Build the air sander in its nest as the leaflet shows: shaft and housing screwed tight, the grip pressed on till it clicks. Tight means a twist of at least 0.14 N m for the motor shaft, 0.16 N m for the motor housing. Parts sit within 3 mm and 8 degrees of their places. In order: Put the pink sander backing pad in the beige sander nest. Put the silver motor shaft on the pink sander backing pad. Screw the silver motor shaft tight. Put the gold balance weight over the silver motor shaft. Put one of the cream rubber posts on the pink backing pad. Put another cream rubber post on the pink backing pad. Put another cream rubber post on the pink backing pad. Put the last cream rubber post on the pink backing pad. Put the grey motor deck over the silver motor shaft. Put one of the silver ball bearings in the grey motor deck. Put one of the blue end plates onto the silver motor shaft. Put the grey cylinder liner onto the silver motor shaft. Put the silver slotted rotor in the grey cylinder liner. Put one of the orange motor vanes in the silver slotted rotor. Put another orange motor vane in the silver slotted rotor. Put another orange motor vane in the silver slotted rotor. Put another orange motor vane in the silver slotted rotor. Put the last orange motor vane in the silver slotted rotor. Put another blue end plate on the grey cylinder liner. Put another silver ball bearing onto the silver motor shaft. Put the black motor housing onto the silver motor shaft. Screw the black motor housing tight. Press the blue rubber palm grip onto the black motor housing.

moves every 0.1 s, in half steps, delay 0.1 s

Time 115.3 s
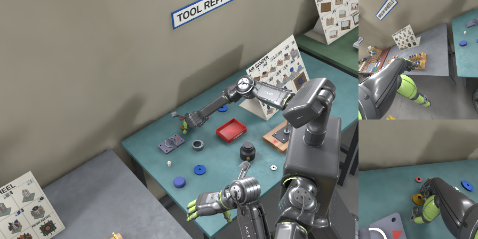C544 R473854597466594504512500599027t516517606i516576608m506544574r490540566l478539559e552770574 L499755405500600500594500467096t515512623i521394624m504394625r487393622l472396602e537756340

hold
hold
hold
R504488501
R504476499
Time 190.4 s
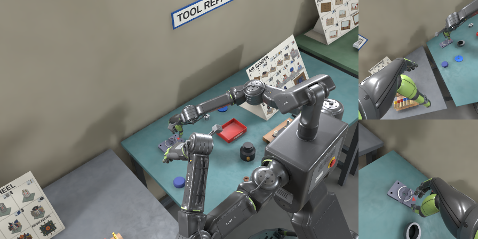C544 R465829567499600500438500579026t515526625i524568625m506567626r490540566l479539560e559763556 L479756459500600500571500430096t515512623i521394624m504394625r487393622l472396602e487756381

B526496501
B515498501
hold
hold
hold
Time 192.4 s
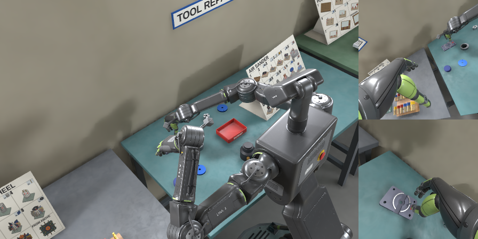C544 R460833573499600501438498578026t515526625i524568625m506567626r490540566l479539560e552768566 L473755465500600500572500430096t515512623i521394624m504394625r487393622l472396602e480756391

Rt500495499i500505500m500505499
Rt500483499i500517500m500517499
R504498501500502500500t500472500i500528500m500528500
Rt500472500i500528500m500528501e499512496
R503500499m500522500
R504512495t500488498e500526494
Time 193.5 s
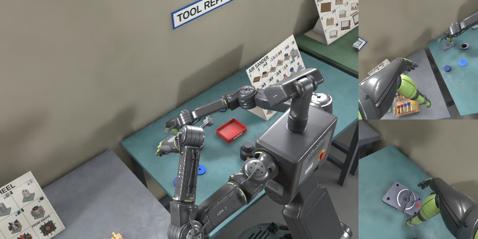C544 R461843572499600501438499579096t515489623i524605625m506605625r490540566l479539560e552777564 L473755465500600500572500430096t515512623i521394624m504394625r487393622l472396602e480755390

R502518501
hold
hold
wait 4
R503498499
R503502499
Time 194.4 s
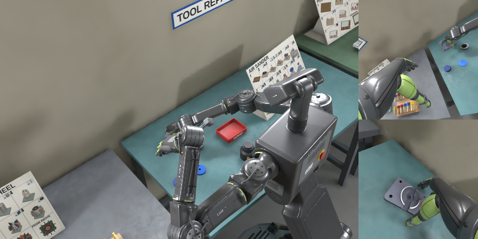C544 R461849572499600501438499579096t515489623i524605625m506606625r490540566l479539560e551780562 L473755465500600500572500430096t515512623i521394624m504394625r487393622l472396602e480755390

R503506499
R503508499
R503508499
R504498499
hold
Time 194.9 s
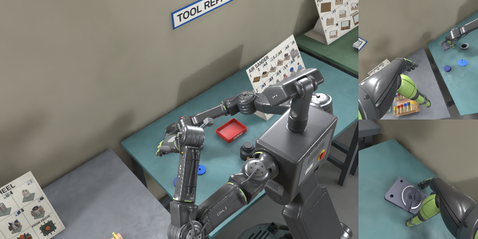C544 R461850572499600501439498579096t515488623i524605625m506606625r490540566l479539560e551781561 L474755465500600500572500430096t515512623i521394624m504394625r487393622l472396602e480755390

hold
hold
hold
hold
hold
Rm501499500
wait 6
R503496499500502500500t500504501i500498501m500497500
R503494499t500510501i500493501m500495500
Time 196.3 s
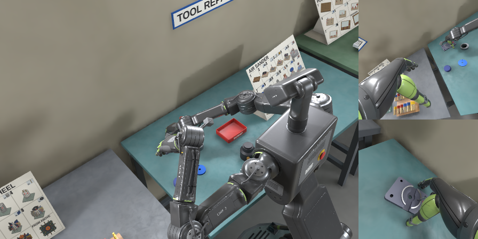C544 R461850572499600501439499579096t515488623i524605625m507605625r490540566l479539560e551781561 L473755465500600500572500430096t515512623i521394624m504394625r487393622l472396602e480755390

Ri500493501m500495500
R504496501t500507501i500497500m500495500
Rt500506500i500503498m500495500
Rt500506500i500505498m500495500
Rt500505500i500508498m500495500
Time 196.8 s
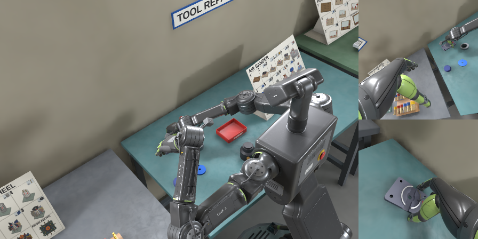C544 R461850572499600501439499579081t515500624i524595627m507598625r490540566l479539560e551781561 L473755465500600500572500430096t515512623i521394624m504394625r487393622l472396602e480755390

Rt500506500i500509498m500495500
R503498499500498500500t500506500m500495500
Rm500495500
Rt500505500i501500500m500497500
Rt501516500i500494502m500492500r500500498l500500498
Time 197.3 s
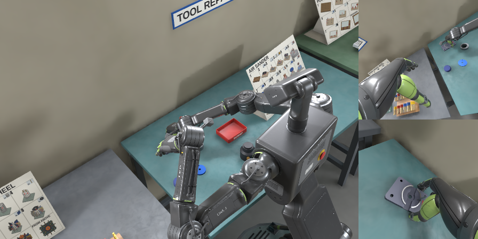C544 R461850572499600501438499579077t515505624i523601626m507592625r490540566l479539560e551781561 L473755465500600500572500430096t515512623i521394624m504394625r487393622l472396602e480755390

Rt502528498i499489503m500487499r500500497l500500497
R504498501t502530496i499488502m499485498l501500497
R504498501500502500500t501528496i499491501m499482497r500500497l501501497
Ri500492501m500481498r500500497
Rt501528496i500493501m500482498l500500498
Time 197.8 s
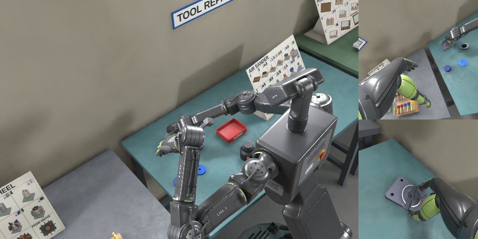C544 R461849572500600501439499579070t515508625i523594628m506592625r491540562l479540555e551781561 L473755465500600500572500430096t515512623i521394624m504394625r487393622l472396602e480755390

Rt501529496r500500497l500500498
hold
Rr500501497l500501498
hold
R504496499
R504484499500502500500t500529496r499501499l500501499
R506468500500506500500
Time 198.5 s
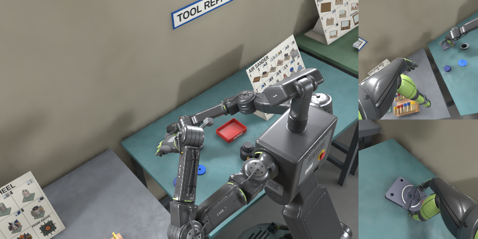C544 R461849572500600501439499579070t515508625i523594628m506592625r491541558l479540552e551780562 L473755465500600500572500430096t515512623i521394624m504394625r487393622l472396602e480755390

R516448502500516500500
R532436501499528502500r500501499l500501499
R551430501499538502500
R570434501500548500500
R589438502500558500500
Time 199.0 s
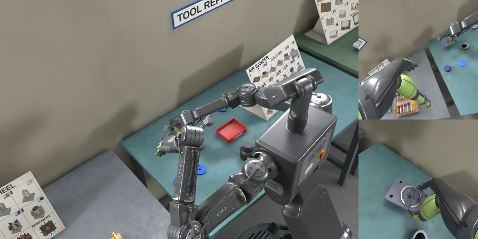C544 R469835572499600501460498592070t515508625i523593628m506592625r490542556l478542551e554772569 L473755465500600500572500430096t515512623i521394624m504394625r487393622l472396602e480755390

R601442502498566499500
R603448503498570499500
R602456500499572497500e514464520
R602462500499572497500e514450520
R601466504501572498500e516448521
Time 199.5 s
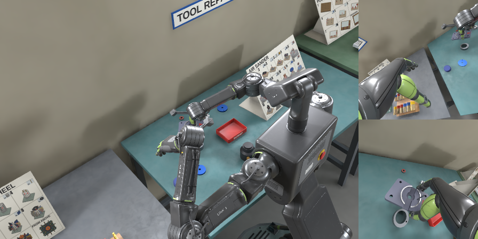C544 R492823573499600501514499599070t514508625i523593628m506592625r490542556l478542551e559766576 L474755465500600500572500430096t515512623i521394624m504394625r487393622l472396602e480755390

R599470503501572498500e522452521
R597472503498574499500e526452522 Le499504502
R597476503498574499500e534454525
R597478503499572497500e540450525
R597476503498572499500e543438522
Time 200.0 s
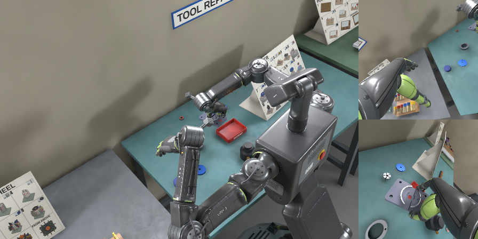C544 R520815573500600501577499564070t514508625i523593628m506592625r490542556l478542551e570750584 L473755465500600500572500430096t515512623i521394624m504394625r487393622l472396602e481755390

R597480503498572499500e555440524
R599480501498574499500e566460530
R601482502498574499500
R603486503498572499500
R605486503498572499500
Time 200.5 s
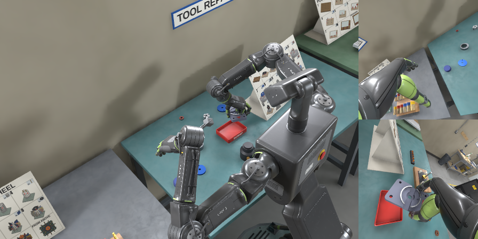C544 R543811574500600501600499508070t514508625i523593628m506592625r490542556l478542551e585741591 L473755465500600500572500430096t515512623i521394624m504394625r487393622l472396602e480755390

R611488503498574499500
R616490503498574499500
R618492502498570499500
R618496502498564499500e654516495
R606502501498554499500e639522484
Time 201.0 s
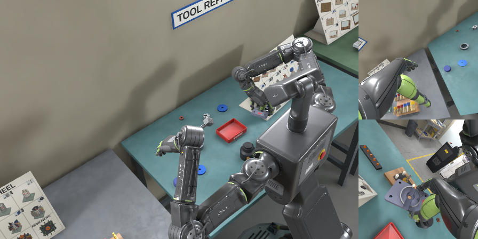C544 R573808575500600500584500445070t514508625i523593628m506592625r490542556l478542551e620743598 L474755465500600500572500430096t515512623i521394624m504394625r487393622l472396602e481755390

R587506501498542499500e610528477
R559512500499528497500
R534514499501518498500
R515508499
hold
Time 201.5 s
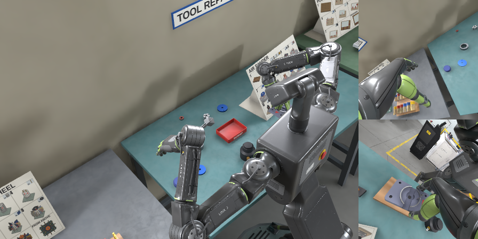C544 R593811575500600499559499419069t514508625i523593628m506592625r490542556l478542551e647749593 L474755466500600500572500430096t515512623i521394624m504394625r487393622l472396602e480755390

hold
R501498498
hold
hold
B496501500
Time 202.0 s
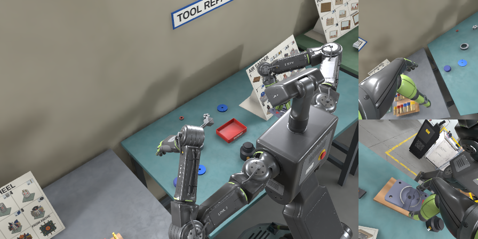C544 R593811575501600499559499419070t514508625i523593628m506592625r490542556l478542551e647749594 L474755466500600500572500430096t515512623i521394624m504394625r487393622l472396602e480755390

B485504500
B475506501
B473506501
B482504501
hold
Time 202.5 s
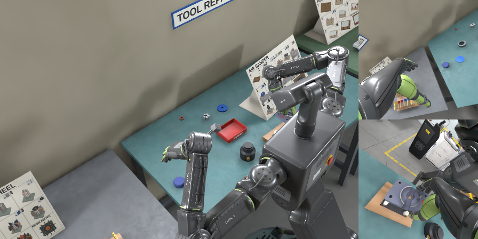C544 R600811564500600500559500419069t514508625i523593628m506592625r490542556l478542551e653750585 L481755454499600501572501430096t515512623i521394624m504394625r487393622l472396602e487755380

hold
hold
hold
hold
hold
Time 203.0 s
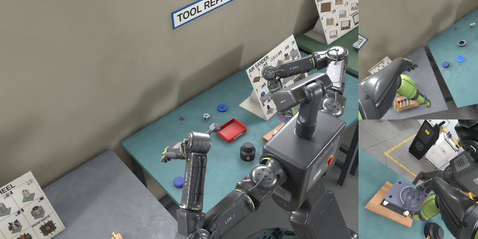C544 R598812567501600499559498419069t514508625i523593628m506592625r490542556l478542551e652749585 L479755458500600500572500430096t515512623i521394624m504394625r487393622l472396602e486755381

hold
hold
hold
hold
R498510499
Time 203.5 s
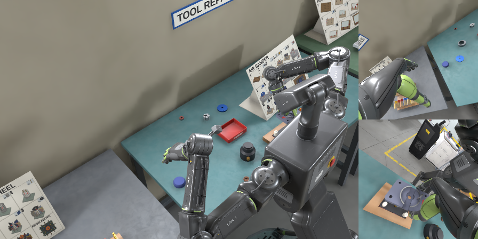C544 R598811566501600499559499419069t514508625i523593628m506592625r490542556l478542551e652749585 L479755456500600500572500430096t515512623i521394624m504394625r487393622l472396602e486755381

R499520496500502500500
R499524496
R501522496
R501514498
hold
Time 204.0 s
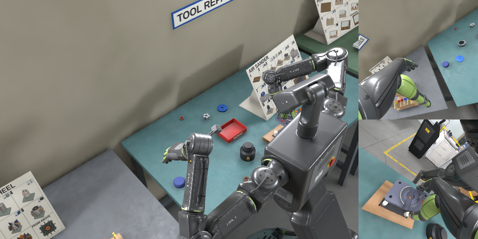C544 R598817566501600499558499419069t514508625i523593628m506592625r490542556l478542551e651751586 L479755456500600500572500430096t515512623i521394624m504394625r487393622l472396602e486755381

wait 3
Rt502529496i499495501r500501499
hold
R501496498
hold
hold
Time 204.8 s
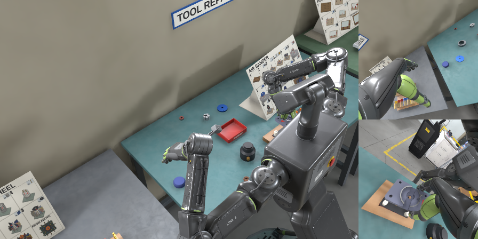C544 R598817566501600499558499419070t515508625i523594628m506592625r490543556l478542551e651751586 L479755457500600500572500430096t515512623i521394624m504394625r487393622l472396602e486755381

hold
R501500498502500494500
R496504499507498486500
R494506498511498481500
R494506498512498479500
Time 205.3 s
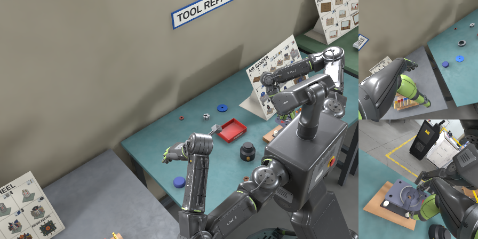C544 R597818566509599503559497419070t515508625i523594628m506592625r490543556l478542551e645750588 L479755456500600500572500430096t515512623i521394624m504394625r487393622l472396602e486755381

R496508499509498482500
R498510499
R503510499
R505508498
R503508499t500529496
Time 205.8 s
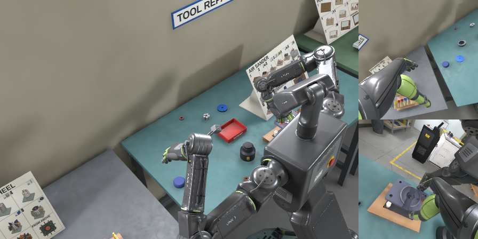C544 R597821566517598507559495420070t515508625i523594628m506592625r490543556l478542551e639750589 L479755456500600500572500430096t515512623i521394624m504394625r487393622l472396602e486755381

R502510501
R500510500
R501508498
R503508499
R503510499
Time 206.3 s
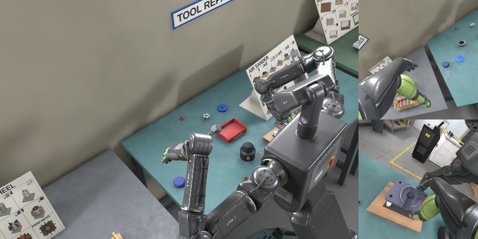C544 R597824566517598507559495420070t515508625i523594628m506592625r490543556l478542551e638751589 L479755457500600500572500430096t515512623i521394624m504394625r487393622l472396602e486755381

R503510499
R501508498
R501508498
R503510499
R503510499
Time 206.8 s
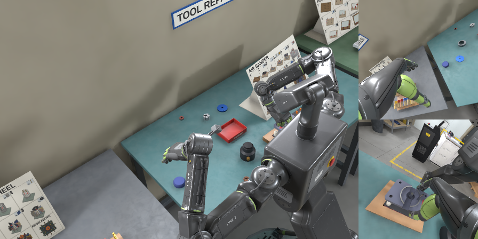C544 R597827566517598507559495420070t515508625i523594628m506592625r490543556l478542551e637752590 L479755457500600500572500430096t515512623i521394624m504394625r487393622l472396602e486755381

R503508499e496498501
R501508498e491496501
R501508498
R503510499
R503510499
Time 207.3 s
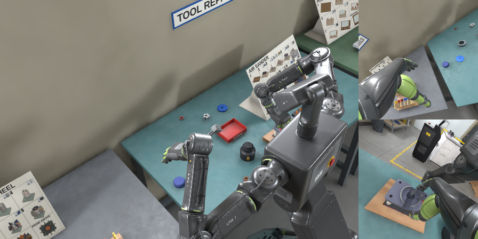C544 R597830566517598507559495420070t515508625i523594628m506592625r490543556l478542551e636752590 L479755457500600500572500430096t515512623i521394624m504394625r487393622l472396602e486755381

R503508499
R503508499
R503510499
R501510498e497514501
R501508498e502516501
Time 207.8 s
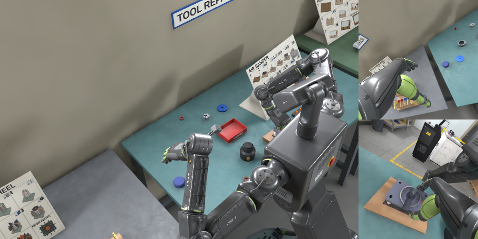C544 R597834566517598507559495420070t515508625i523594628m506592625r490543556l478542551e635754590 L479755456500600500572500430096t515512623i521394624m504394625r487393622l472396602e486755381

R503508499
R502508501
R503508499
R503508499
R503498499
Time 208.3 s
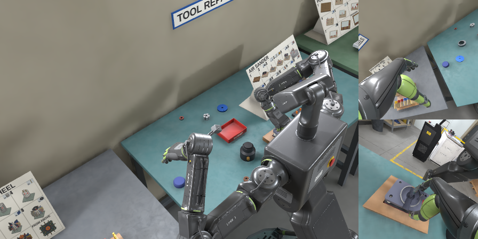C544 R597836566517598507559496420070t515508625i523594628m506592625r490543556l478542551e635756590 L479755456500600500572500430096t515512623i521394624m504394625r487393622l472396602e486755381

hold
Rt499528496i500495501
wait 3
Rt500524497i500496501m501485499
Rt500510500i500498500m500494500
Rt500499500i500501500m500501500
Rt500497500i500502500m500503500
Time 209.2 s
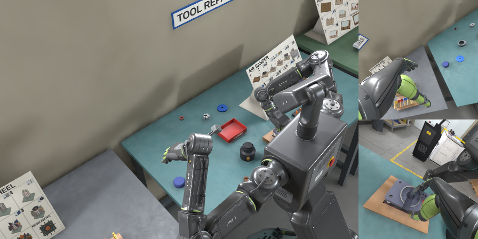C544 R597835566517598507559496420070t514508625i523594628m506593626r490543556l478542551e635756590 L479755456500600500572500430096t515512623i521394624m504394625r487393622l472396602e486755381

Rt500496500m500505500
Rt500485499i500505499m500509500r500498504l500498503
Rt500487499i500507498m500505500l500499503
Rt501492500i501507498r500498507l501498506
R501496498i501506498l500499504
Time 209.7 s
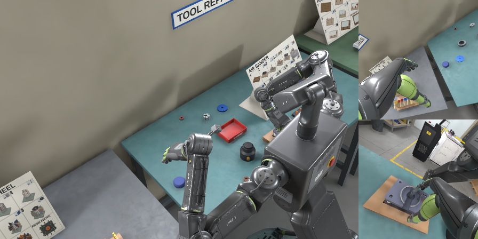C544 R597836566517598507559495420092t514493624i523599626m506601626r490541559l478541554e635756590 L479755457500600500572500430096t515512623i521394624m504394625r487393622l472396602e486755381

R501484498i501503499r500499504l500500503
R498470499502498501500t500501500i500499500r500500502l500500502
R487460500502490501500t500501500i500501500r500500502
R470456502500482500500r500500502
R443460505500470500500l501500501
